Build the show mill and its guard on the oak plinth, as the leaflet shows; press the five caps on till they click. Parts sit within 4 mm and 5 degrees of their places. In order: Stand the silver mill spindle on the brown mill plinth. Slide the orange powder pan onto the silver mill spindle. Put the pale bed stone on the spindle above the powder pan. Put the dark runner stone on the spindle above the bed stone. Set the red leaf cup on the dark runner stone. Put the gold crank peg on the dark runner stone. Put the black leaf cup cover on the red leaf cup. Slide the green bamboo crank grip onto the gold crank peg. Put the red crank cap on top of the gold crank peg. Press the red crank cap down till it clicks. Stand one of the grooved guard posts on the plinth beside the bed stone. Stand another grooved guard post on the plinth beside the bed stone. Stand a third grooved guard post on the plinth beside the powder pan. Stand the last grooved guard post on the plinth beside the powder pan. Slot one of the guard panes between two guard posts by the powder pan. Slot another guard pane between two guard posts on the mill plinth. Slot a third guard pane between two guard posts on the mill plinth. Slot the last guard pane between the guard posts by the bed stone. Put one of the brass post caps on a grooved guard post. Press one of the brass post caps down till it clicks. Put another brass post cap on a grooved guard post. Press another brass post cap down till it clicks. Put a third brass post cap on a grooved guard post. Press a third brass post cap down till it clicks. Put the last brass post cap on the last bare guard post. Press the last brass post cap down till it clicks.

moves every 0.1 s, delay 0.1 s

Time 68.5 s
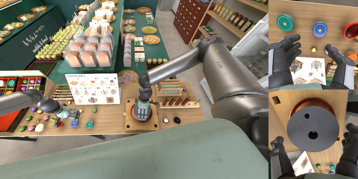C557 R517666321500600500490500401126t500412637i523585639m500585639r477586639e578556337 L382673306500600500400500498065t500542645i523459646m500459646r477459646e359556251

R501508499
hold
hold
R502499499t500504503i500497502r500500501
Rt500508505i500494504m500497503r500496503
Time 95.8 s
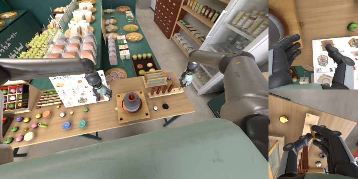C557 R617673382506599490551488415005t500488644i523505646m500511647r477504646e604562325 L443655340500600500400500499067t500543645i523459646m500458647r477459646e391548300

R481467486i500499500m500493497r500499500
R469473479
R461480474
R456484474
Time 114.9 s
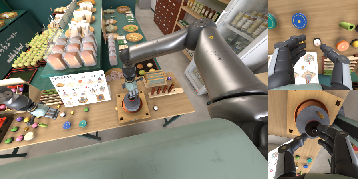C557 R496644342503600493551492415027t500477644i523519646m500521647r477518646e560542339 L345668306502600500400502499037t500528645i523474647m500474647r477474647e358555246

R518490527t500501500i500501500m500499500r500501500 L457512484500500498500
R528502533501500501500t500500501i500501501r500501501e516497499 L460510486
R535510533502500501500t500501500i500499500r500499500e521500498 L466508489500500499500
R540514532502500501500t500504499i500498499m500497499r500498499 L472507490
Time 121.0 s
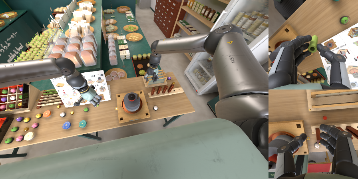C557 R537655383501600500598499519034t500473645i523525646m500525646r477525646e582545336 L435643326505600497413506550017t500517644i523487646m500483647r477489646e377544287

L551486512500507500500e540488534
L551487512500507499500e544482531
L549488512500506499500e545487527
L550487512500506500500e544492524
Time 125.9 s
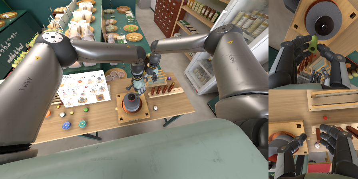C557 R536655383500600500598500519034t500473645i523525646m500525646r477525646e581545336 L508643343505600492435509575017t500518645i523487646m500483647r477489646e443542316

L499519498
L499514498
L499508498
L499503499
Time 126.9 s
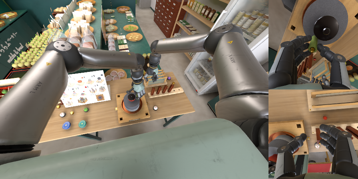C557 R536655383500600500598500519034t500473645i523525646m500525646r477525646e581545335 L508651343506600493435509575017t500518645i523487646m500483647r477489646e444549316

Li500499500r500499500
Lt500501500i500498500m500499500r500498500
Lt500501500
Lt500503500i500496500m500497500r500496500
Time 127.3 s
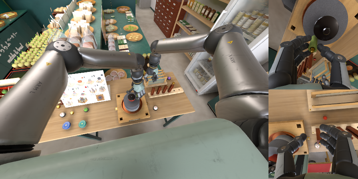C557 R536655383500600500598500519034t500473645i523525646m500525646r477525646e581545335 L508651343506600493435509575020t500519645i523486646m500481647r477488646e444549316

Lt500507500i500492501m500494500r500491501
Lt500506500i500492501m500495500r500490501
Lt500504500
Li500496500m500499499r500495500
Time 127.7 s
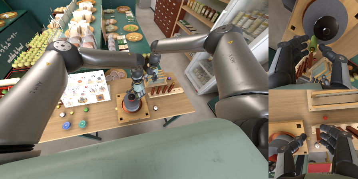C557 R536655383500600500598500519034t500473645i523525646m500525646r477525646e581545335 L508651343506600493435509575030t500524645i523479646m500477647r477480646e444549316

hold
R500501499 L499497499
R504509500 L499486499
R509520502 L498475498
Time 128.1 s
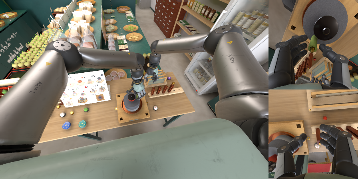C557 R537655383500600500598500519034t500473645i523525646m500525646r477525646e581546336 L508650343506600492435509575031t500525645i523477646m500476646r477477646e444548316

R514530504500500499500 L492470498e490480499
R517536505501500498500 L482472498500501500500e483480498
R518539505501500498500 L467477498501502501500e471480496
R517537504501500498500 L455484497502503501500
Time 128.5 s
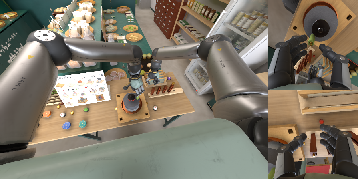C557 R543670385502600500598498519034t500473645i523525646m500525646r477525646e579553336 L503639343505600493435509576031t500525645i523476646m500476646r477477646e439541316

R515531503 L448484497502504501500
R512526501501500499500 L448484496502504501500
R511522499 L448484497502504502500
R509518498501500499500 L450486497501503502500
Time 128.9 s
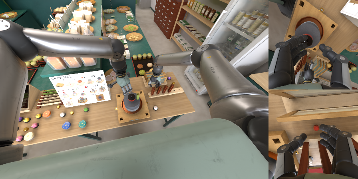C557 R550684387504600500598496519034t500473645i523525646m500525646r477525646e578563336 L481632342503600497440505580031t500525645i523476646m500476646r477477646e421533312

R507512497 L455487497501503502500
R504507497 L460489497502503501500e473488485
R501503498 L468491498502502501500
L474493498501501501500
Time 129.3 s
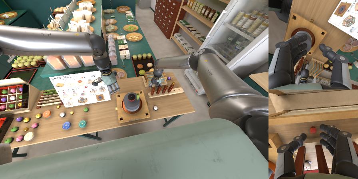C557 R553689386505600501598495519034t500473645i523525646m500525646r477525646e577567335 L462627342501600499443501582031t500525645i523476646m500476646r477477646e406528305

L481495498500501501500
L488496499500501501500
L495498499
hold
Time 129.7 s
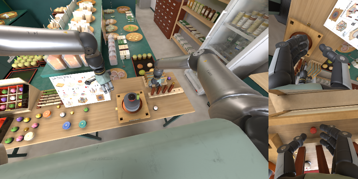C557 R553689387505600501598495519034t500473645i523525646m500525646r477525646e577567335 L455625342500600500445500583031t500525645i523476646m500476646r477477646e400526301

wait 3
L500499499
hold
hold
R501508497
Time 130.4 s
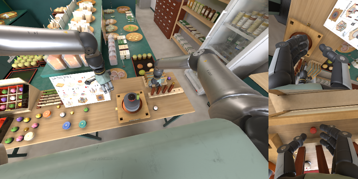C557 R553689387505600501598495519034t500473645i523525646m500525646r477525646e577567335 L455625342500600500445500583031t500525645i523476646m500476646r477477646e400526301

R502517496t500501500i500499500m500499500r500499500
R501520497t500500501i500501500m500500501r500501500
R500516499t500503500i500499500m500498500r500498500e490521497
R500509498t500501500m500499500r500499500e493515498
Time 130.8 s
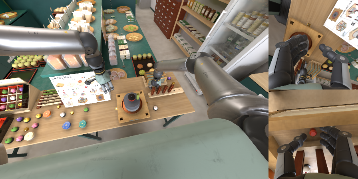C557 R553695386505600501598495519034t500474645i523525646m500525647r477525646e575572335 L455625342500600500445500583031t500525645i523476646m500476646r477477646e400526301

Ri500500501r500500501e495506500
Rt500504499i500498500m500498499r500499500
Rt500507498i500497499m500496499r500497499
Rt500506499i500497499r500497499
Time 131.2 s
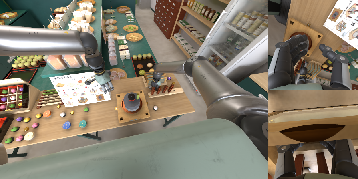C557 R553698386505600501598495519031t500475645i523525647m500524646r477524647e574575334 L455625342500600500445500583031t500525645i523476646m500476646r477477646e400526301

Rt500506499i500497499m500497500r500497499
Rt500505499i500497500m500497500r500497500
Rm500497500
Rt500504500i500497500m500497500r500497500
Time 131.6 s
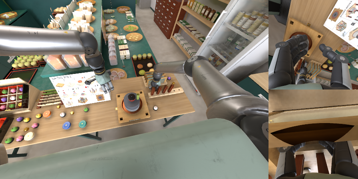C557 R553698386505600501598495519021t500481643i523521646m500520646r477521646e574575334 L455625342500600500445500583031t500525645i523476646m500476646r477477646e400526301

Rm500497500r500497500
Ri500498500m500496500
Rt500504499i500497500m500495499r500498500
Rm500494499r500498500
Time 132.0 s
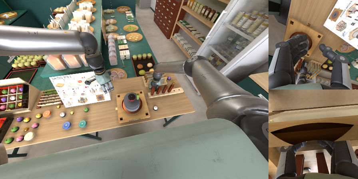C557 R553698386505600501598495519019t500483644i523518646m500520647r477518646e574575334 L455625342500600500445500583031t500525645i523476646m500476646r477477646e400526301

Rt500504499r500498500
Ri500498500
R500497498t500505499r500498500
R498485499m500494498
R495472500m500493498
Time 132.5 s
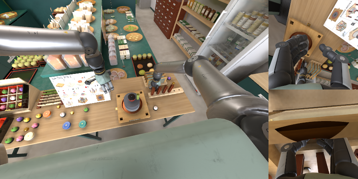C557 R553697386505600501598495519018t500484644i523515646m500520647r477515646e575575334 L455625342500600500445500583031t500525645i523476646m500476646r477477646e400526301

R486461500i500499500m500492498r500499500
R475457499
R467456497t500505499i500499500r500499500
R463459493
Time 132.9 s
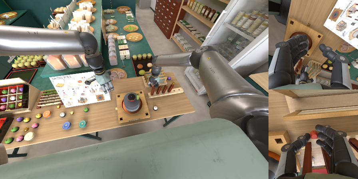C557 R545680386505600502598495519018t500484644i523514646m500519647r477514646e577564336 L455625342500600500445500583031t500525645i523476646m500476646r477477646e400526301

R464460486
R466461479
R469462473
R472464468t500506498i500499500m500491498r500499500
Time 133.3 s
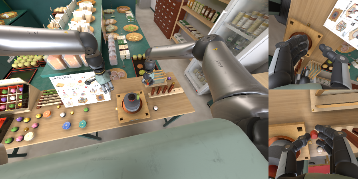C557 R530663380505600502598495519018t500484644i523514646m500520647r477514646e576554337 L456625342500600500445500583031t500525645i523476646m500476646r477477646e400526301

R475467464
R476469462
R477470461
R478472461e490479500
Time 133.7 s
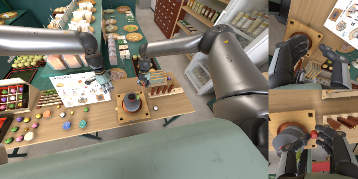C557 R519649364505600502598495519017t500485644i523513646m500520648r477513646e576546337 L455625342500600500445500583031t500525645i523476646m500476646r477477646e400526301

R481476463e487479500
R483481466e487479499
R486488471e487483499
R489492476e490490500
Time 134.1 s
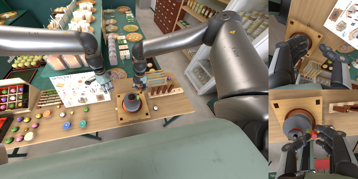C557 R511640349505600502598495519017t500485644i523513646m500520648r477513646e573536337 L455625342500600500445500583031t500525645i523476646m500476646r477477646e400526301

R493496482i500499500m500490497r500499500e491495500
R496499488e495501501
R498499493e498503501
Re498501500
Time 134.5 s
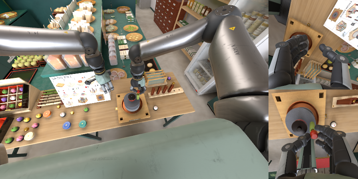C557 R508639343505600501598495519017t500485644i523513646m500520648r477512646e570534337 L456625342500600500445500583031t500525645i523476646m500476646r477477646e400526301

hold
hold
hold
hold
hold
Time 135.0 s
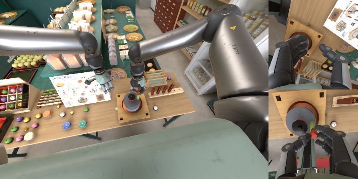C557 R508638343505600501598495519017t500485644i523512646m500520648r477512646e570533336 L455625342500600500445500583031t500525645i523476646m500476646r477477646e400526301

hold
R501500499
hold
R501500499
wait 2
R500499499
R500500499
R499503498501500499500
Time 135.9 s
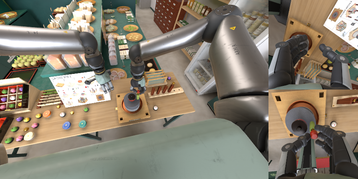C557 R508639343505600501598495519017t500485644i523512646m500520648r477512646e570533337 L455625342500600500445500583031t500525645i523476646m500476646r477477646e400526301

R499505497501500498500
R499504497501500497500
R499504497
R499504497501500498500
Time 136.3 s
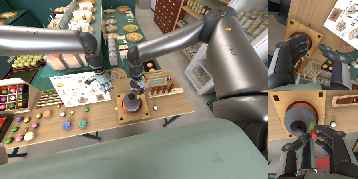C557 R508640342508600502598492519017t500485644i523512646m500520648r477512646e567534337 L455625342500600500445500583031t500525645i523476646m500476646r477477646e400526301

R500504498
R501504499
R501503499
R500503499
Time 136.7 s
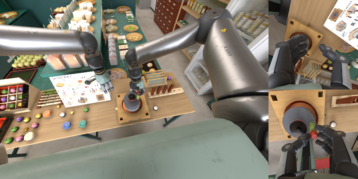C557 R508642342510600503598490519017t500485644i523512646m500520648r477512646e565535337 L456625342500600500445500583031t500525645i523476646m500476646r477477646e400526301

R500503499
R500502498
R500502498
R501502499
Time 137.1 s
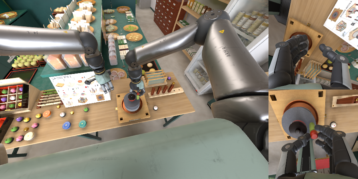C557 R508644342510600503598490519017t500485644i523512646m500520648r477512646e564536338 L455625342500600500445500583031t500525645i523476646m500476646r477477646e400526301

hold
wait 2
R500500499t500503499m500494498
Rt500500501m500499500
Rt500499500i500501500m500501500r500501500
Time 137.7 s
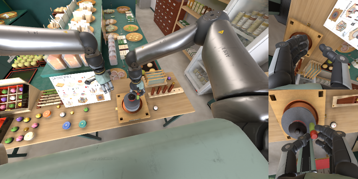C557 R508645342509600503598490519018t500484645i523512646m500520648r477512646e564537338 L455625342500600500445500583031t500525645i523476646m500476646r477477646e400526301

Rt500499500
Rt500499499i500502500m500501500r500502500
Rt500498500i500502500m500501500r500502500
Rt500494499i500506500m500505499r500506500
Rt500493500i500508500m500504499r500508500
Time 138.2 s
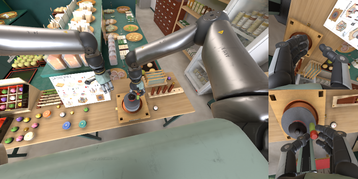C557 R508645342509600503598490519022t500482645i523514646m500522648r477514646e564537338 L455625342500600500445500583031t500525645i523476646m500476646r477477646e400526301

Ri500507501m500502499r500507501
Ri500505501m500499500r500505501
R501495499m500498500
R501488499
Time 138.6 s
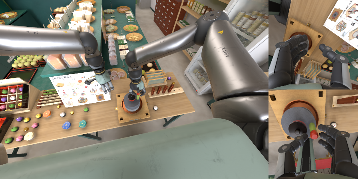C557 R508645342510600503598490519030t500476644i523521646m500524647r477521646e564537338 L456625342500600500445500583031t500525645i523476646m500476646r477477646e400526301

R504485500r500501500
R510487501
R513492502
R514498503
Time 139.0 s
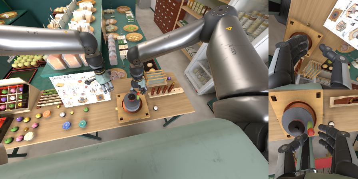C557 R510639343509600503598490519029t500476645i523522647m500523647r477522647e568534337 L456625342500600500445500583031t500525645i523476646m500476646r477477646e400526301

R511505502
R505509501
R501511499
R501512498t500499501
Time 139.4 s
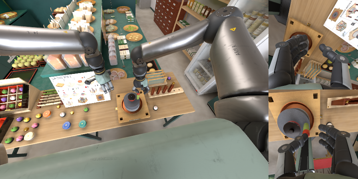C557 R513641344509600503598491519027t500478643i523522647m500523647r477522647e571534337 L455625342500600500445500583031t500525645i523476646m500476646r477477646e400526301

R502514498t500496503
R503515499t500494504
R505515500t500491505
Rt500488506
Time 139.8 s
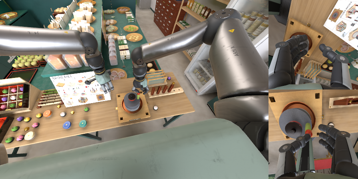C557 R513642345507600503598492519021t500484641i523522647m500523647r477522647e572536338 L456625343500600500445500583031t500525645i523476646m500476646r477477646e401526303

R507511499t500485507
R507505499t500483507
R506499499t500483507
R503495499t500484505
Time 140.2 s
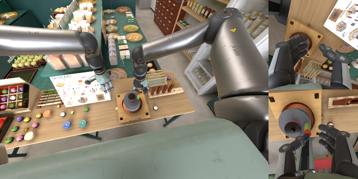C557 R513641345508600503598492519027t500479644i523522647m500523647r477522647e572535337 L455625343500600500445500583031t500525645i523476646m500476646r477477646e400526302

R502494498t500488503
hold
R499497497t500504499
R499498498500500500500t500509497
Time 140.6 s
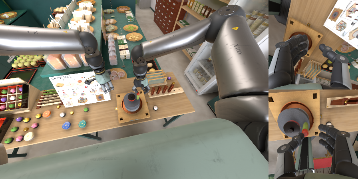C557 R514639344509600503598491519040t500466648i523522647m500523647r477522647e572533336 L455625342500600500445500583031t500525645i523476646m500476646r477477646e400526301

Rt500510497
hold
R502496500500502500500t500500499i500504500m500503500r500504500 L495500496
R504489502500505500500 L485500490500501500500
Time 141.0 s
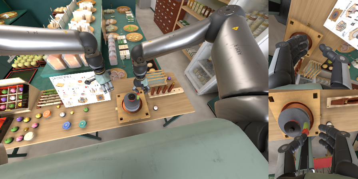C557 R514639344509600502598491518031t500475645i523522647m500523647r477522647e572533336 L455625342500600500445500583031t500525645i523476646m500476646r477477646e400526301

R509490506501512501500 L474499483
R515501510501522501500 L464499477500501500500
R520512514500529501500e517511499 L460499475500501500500
R522516517500532502500e519512498 L461499476500502500500
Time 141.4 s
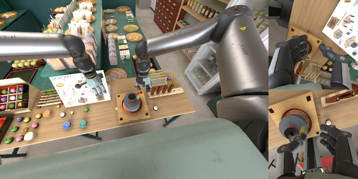C557 R519638348508600501599492494036t500472645i523526647m500526647r477526647e577533335 L443625335500600500446500584031t500525645i523476646m500476646r477477646e390526295

R524517518500533502500 L465500478
R525516518500533501500 L470500481500501500500
R524516518500533500500 L475499484e482501478
R523517517500533500500 L479499486500501500500e489498483
